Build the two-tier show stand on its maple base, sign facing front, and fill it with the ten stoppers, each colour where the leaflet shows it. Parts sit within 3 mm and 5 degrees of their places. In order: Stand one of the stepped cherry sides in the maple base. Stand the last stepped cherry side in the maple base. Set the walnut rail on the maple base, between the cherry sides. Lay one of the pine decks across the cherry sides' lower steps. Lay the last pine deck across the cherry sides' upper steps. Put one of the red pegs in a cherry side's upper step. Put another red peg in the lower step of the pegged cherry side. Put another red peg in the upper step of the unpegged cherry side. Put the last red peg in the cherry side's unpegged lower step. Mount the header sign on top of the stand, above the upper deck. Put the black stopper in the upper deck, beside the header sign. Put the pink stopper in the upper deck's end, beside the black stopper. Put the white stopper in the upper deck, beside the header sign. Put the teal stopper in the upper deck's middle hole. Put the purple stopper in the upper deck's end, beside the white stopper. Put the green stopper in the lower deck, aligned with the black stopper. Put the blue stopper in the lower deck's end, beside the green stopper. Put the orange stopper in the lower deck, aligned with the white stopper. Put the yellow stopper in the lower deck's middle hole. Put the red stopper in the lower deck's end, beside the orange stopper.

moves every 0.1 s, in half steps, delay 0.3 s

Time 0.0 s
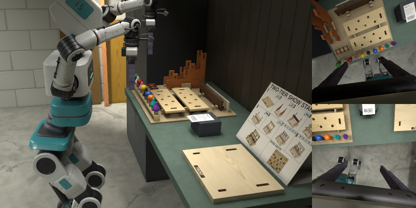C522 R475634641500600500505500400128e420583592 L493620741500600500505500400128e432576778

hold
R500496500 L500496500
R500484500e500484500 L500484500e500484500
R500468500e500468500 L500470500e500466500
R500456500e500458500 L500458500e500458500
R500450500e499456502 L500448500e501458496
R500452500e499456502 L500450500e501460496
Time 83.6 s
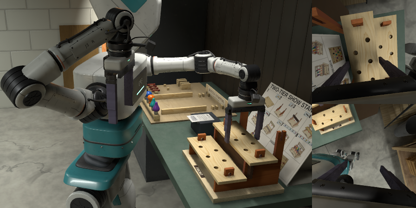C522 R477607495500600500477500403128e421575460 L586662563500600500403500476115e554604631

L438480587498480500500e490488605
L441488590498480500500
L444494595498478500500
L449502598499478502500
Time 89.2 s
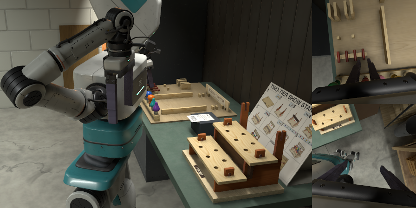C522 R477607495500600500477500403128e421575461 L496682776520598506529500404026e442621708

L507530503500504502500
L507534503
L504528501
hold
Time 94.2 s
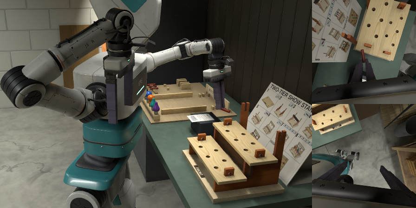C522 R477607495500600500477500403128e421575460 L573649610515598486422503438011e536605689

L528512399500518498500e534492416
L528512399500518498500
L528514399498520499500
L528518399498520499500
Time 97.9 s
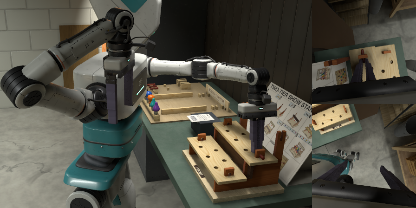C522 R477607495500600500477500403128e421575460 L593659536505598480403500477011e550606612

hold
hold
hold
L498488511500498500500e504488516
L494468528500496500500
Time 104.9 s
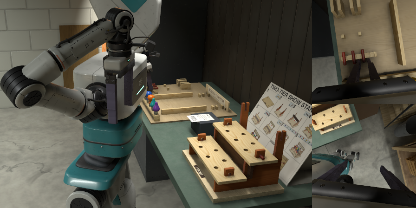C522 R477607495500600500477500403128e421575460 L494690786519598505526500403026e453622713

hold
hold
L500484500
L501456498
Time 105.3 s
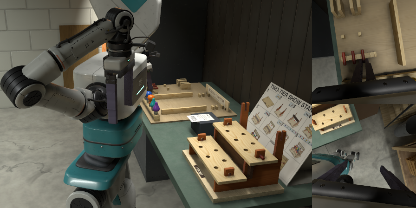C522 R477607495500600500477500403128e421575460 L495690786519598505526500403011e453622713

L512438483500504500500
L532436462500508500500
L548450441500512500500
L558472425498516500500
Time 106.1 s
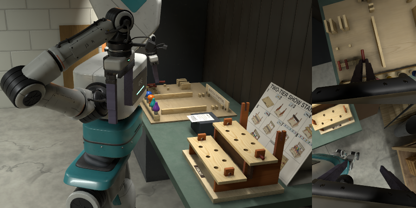C522 R477607495500600500477500403128e421575460 L506674771519598504515501401011e447616711

L556490407498520499500
L556490407498520499500
L554490405500518500500
L549490404500518500500
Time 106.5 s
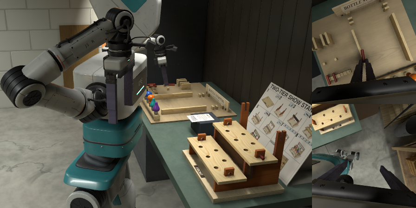C522 R477607495500600500477500403128e421575460 L519672751520598501502501400011e444616709

L547488403498520499500e523504509
L545488403498520499500e525504511
L543488402498520500500e534500513
L540488400498520500500e538498514
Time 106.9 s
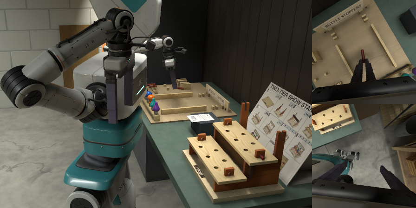C522 R477607495500600500477500403128e421575460 L530670733520598500489502401011e445615710

L540488398500518498500e540496513
L536490399500518498500e548498513
L534488400498520500500
L531488398498520500500
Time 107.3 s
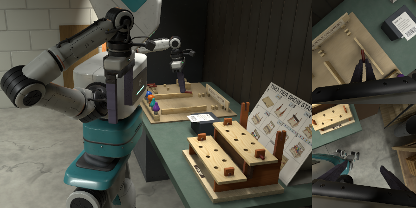C522 R477607495500600500477500403128e421575460 L540667708520598496473502404011e452615713

L529488397498520500500
L527488395500520498500
L527488395500518498500
L525488396498518500500
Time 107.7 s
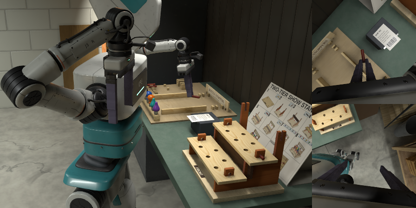C522 R477607495500600500477500403128e420575461 L547664688519598494461502408011e465614716

L523488396498520500500
L520488395500520498500
L518488395500520498500
L516488395498518500500e602490463
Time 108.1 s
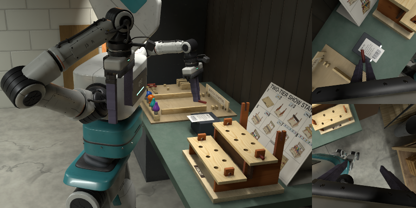C522 R477607495500600500477500403128e420575461 L553662664518598491448502415011e484612717

L516488393498518500500e600484454
L514488394498520499500
L512488394500520498500
L512490394500518500500
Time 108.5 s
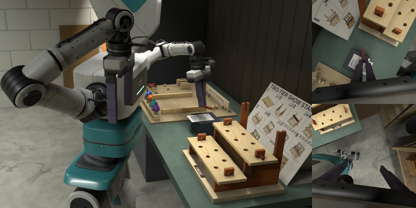C522 R477607495500600499477500403128e421575460 L557659638516598488434502425011e508611711

L512492392498518500500
L510494393498520499500e570488422
L508496393498520499500e562484415
L506498394500518498500
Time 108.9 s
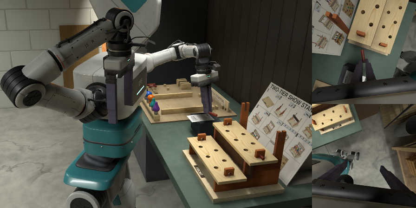C522 R477607495500600500477500403128e420575461 L560656614514598487424503435011e530608696

L505500392500518498500
L505502392498518499500
L506506394498518499500
L504516396498518499500e524498410
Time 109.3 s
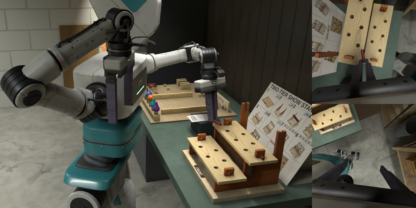C522 R477607495500600499477500403128e421575461 L562656590513598485415503447011e545605677

L503528399498518499500
L503538401498518499500
L504548404498518499500
L503552407498516499500
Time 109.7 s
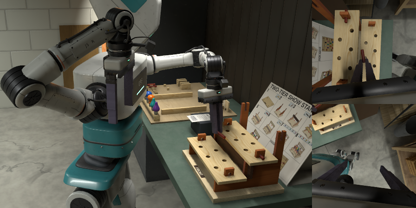C522 R477607495500600499477500403128e421575461 L563657569511598483409503458011e553605655

L501548418500514498500
L502542438500510498500
L503532462498506499500
hold
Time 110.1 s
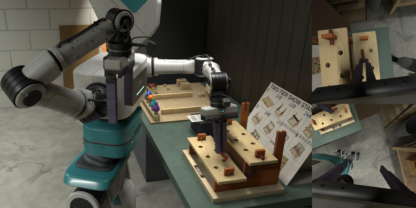C522 R477607495500600499477500403128e421575461 L563669545508598482404503472011e555609635

hold
hold
L500500500
hold
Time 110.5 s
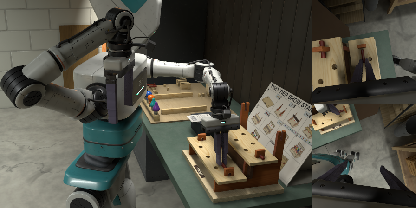C522 R477607495500600500477500403128e421575461 L564674538508598481403503476011e554613626

hold
L501504496499502504500
L500506492497502507500
L502504491499500504500
L502502491
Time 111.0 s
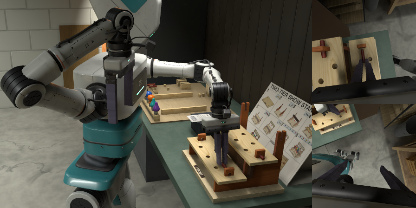C522 R477607495500600500477500403128e421575461 L564674538508598480403503476011e554613627

L502500491
L504500491
L504500491
L502500491
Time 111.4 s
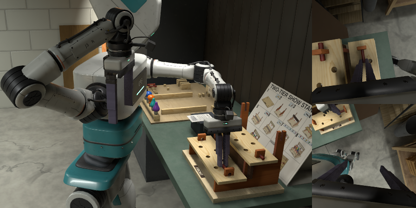C522 R477607495500600500477500403128e421575461 L564675536505598480403500476011e553614625

hold
hold
hold
L504500489
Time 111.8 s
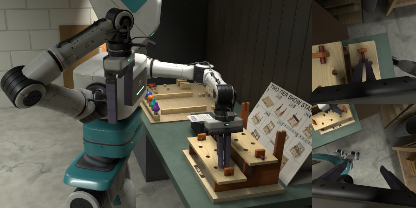C522 R477607495500600500477500403128e421575461 L565675535505598480403500476011e553614623

L505500478
L507500476e494492475
L506500480
L503500487
hold
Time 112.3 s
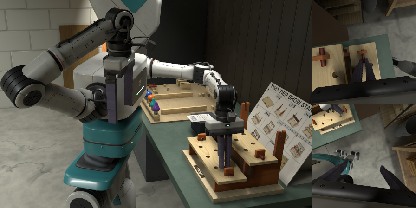C522 R477607495500600500477500403128e421575461 L565675532505598480403500476011e552614620

hold
hold
L500498500500500500515
hold
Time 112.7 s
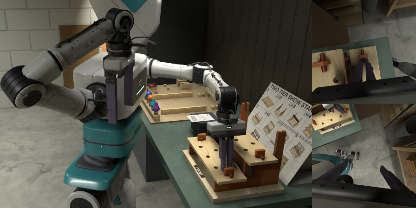C522 R477607495500600500477500403128e421575460 L566675529505598480403500476011e552613617

hold
hold
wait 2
L499490502
L495470512
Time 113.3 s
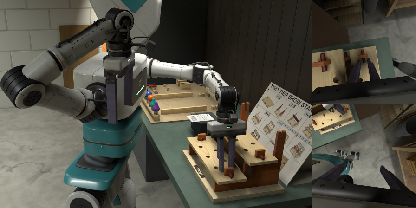C522 R477607495500600500477500403128e421575460 L566674529505598480403500476026e552613617

L482466529
L464478548
L457490553
L464496546
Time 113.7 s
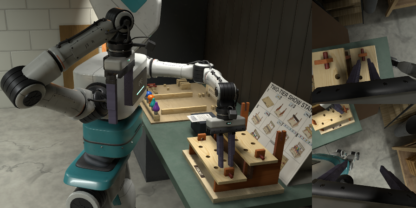C522 R477607495500600500477500403128e421575460 L565670531505598480403500476026e552612618

L476500528
L491502512
hold
hold
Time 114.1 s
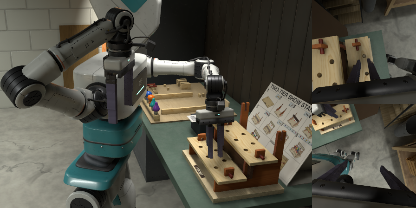C522 R477607495500600500477500403128e421575460 L557668541506598479403501476026e554611629

hold
B500500495
B500500483
B500500466
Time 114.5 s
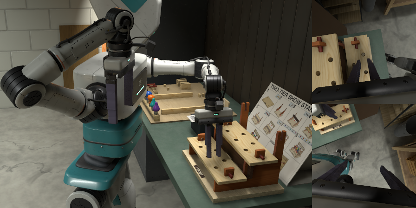C522 R477607495500600500477500403128e421575460 L556668542505598480403500476026e554611631

R498500499 L499500496 B500500451
B500500441
L498500499 B500500438
B500500442
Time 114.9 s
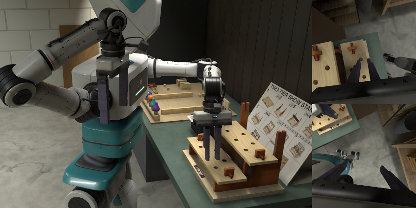C522 R470607494500600500470500405128e414575462 L553668535504598479401500483026e557611625

B500500451
B500500465
L502500501 B500500483
B494500497
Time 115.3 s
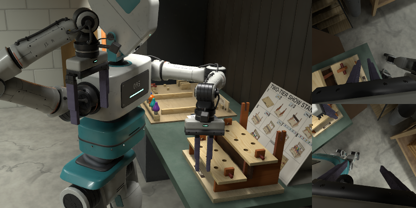C522 R453607492500600500453500412128e392575471 L542668516500598479400500502026e562611604

R502500501 B482500502
L499498502 B466500501
B454500500
B447500499
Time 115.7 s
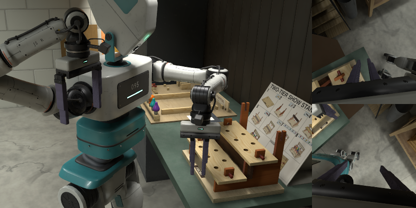C522 R448607492500600500449500414128e384575476 L538669513499598479400500506026e563611598

B447500499
B452500500
B463500500
B478500500
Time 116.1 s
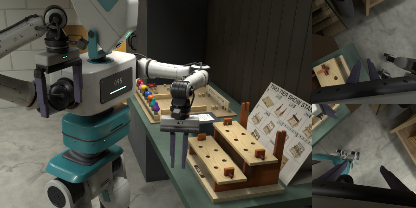C522 R430607503500600500449500414128e369575485 L520668524499598479400500506026e547611607

B493500502
B501500513
B502500529
R502500501 L500500502 B500500545
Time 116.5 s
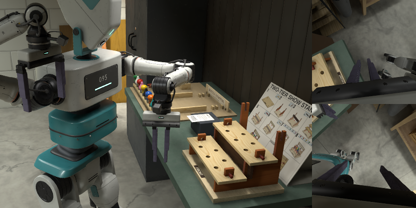C522 R417607511501600499449500414128e354575494 L507668532499598479400501506026e532611616

L499498504 B499500556
B499500562
B500500561
L500500500 B500500554
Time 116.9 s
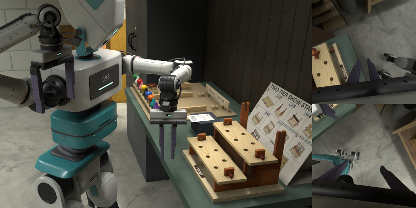C522 R426607510500600500456500410128e363575489 L514668538501598479400500498026e531611625

B500500542
B500500526
L500500498
R498500499 L499500496
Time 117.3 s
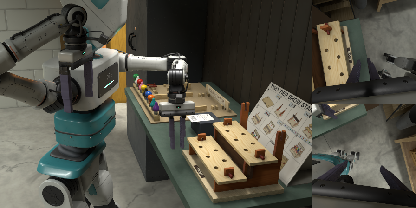C522 R444607513500600500475500403128e385575480 L524668559505598479402500478026e525611645

hold
hold
hold
hold
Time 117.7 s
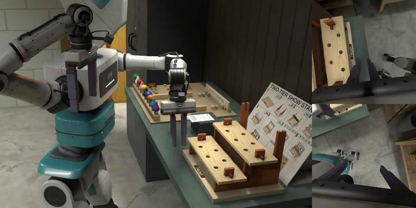C522 R446607514500600500478500402128e390575479 L525668561505598480403500475026e523611650

hold
L503502528500494500500
L508502560500488500500
L510504586500484500500
L511506600500482500500
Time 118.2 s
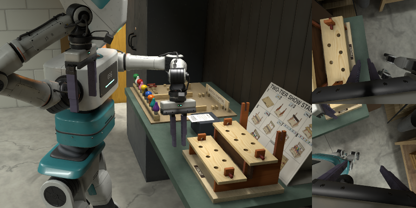C522 R446607514500600500478500402128e390575479 L525668561505598480403500475026e523611650

L510506604500480502500
L508506605500480502500e480500599
L506506605502480501500
L507506607502480501500
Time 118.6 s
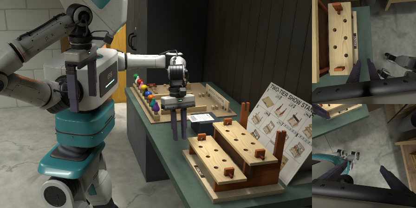C522 R446607514500600500478500402128e390575479 L527669579508598480407501464026e523612667

L504506606502480501500
L502504606500480500500
L501504607500478500500
L501506607502478501500
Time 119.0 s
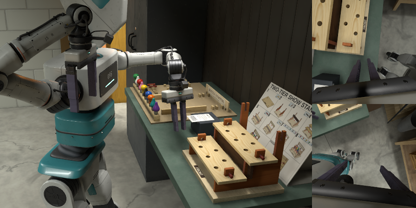C522 R446607514500600500478500402128e390575478 L529670602511598482413500450026e517613689

L500506605502480501500
L498506603502480501500
L494506606502480501500
L492506607500480500500
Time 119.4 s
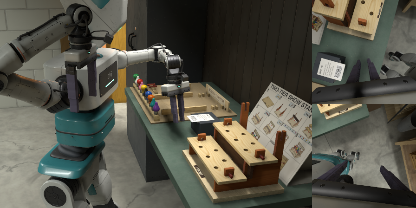C522 R446607514500600500478500402128e390575478 L529671623514598483421500438026e503614710

L492506605500478500500
L492504605502478500500
L490506605502480501500
L488506606500480502500
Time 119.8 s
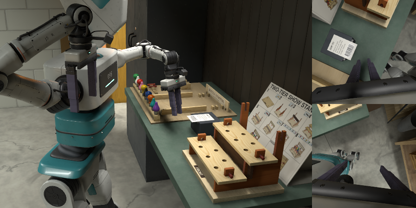C522 R446607514500600500478500402128e390575479 L528673650516598485433500425026e483614726

L488506606500480500500e408496520
L486506604502478500500e413500512
L484504605502478500500e417498505
L482504605502480501500e424496501
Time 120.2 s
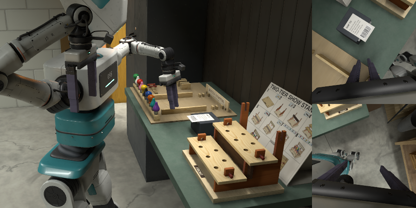C522 R446607514500600500478500402128e390575479 L526674673518598488447499416026e461611734

L479506604500480502500
L479506604500478500500
L477506604502478500500
L475506603502480500500
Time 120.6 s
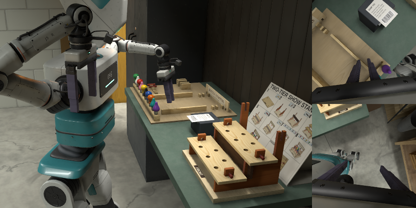C522 R446607514500600500478500402128e390575479 L522675697519598492461500408026e442611735

L473506603502480500500e461504491
L473504603502478501500
L471504603500478500500
L469506602500480500500
